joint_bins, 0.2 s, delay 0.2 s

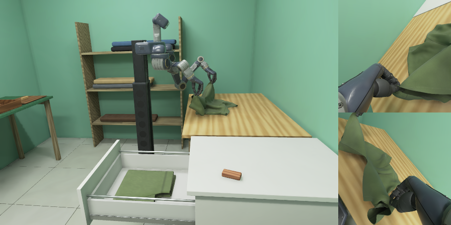R joints -75 76 96 141 -41 -94 -84, 336 -150 367, -3 -1 -100, 93 36 -3, 0, tips 15 39 125, 21 52 126, 3 51 126, -12 47 122, -28 49 109. L joints 49 33 -17 101 45 -103 -37, 471 339 362, 6 -3 -100, -88 46 -6, 0, tips 13 -44 125, 22 -52 126, 4 -53 127, -12 -47 122, -28 -49 109. Torso joints 585. Base. Camera 350 -1802 747, -13 94 -30, 99 12 -4

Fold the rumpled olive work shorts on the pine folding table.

125 121 146 124 142 135 126 0 128 128 128 128 128 128 128 128 128 128 128 128 128 128 128 133 116 127 130 124 131 117 0 128 128 128 128 128 128 128 128 128 128 128 128 128 128 128 128 128 128 128
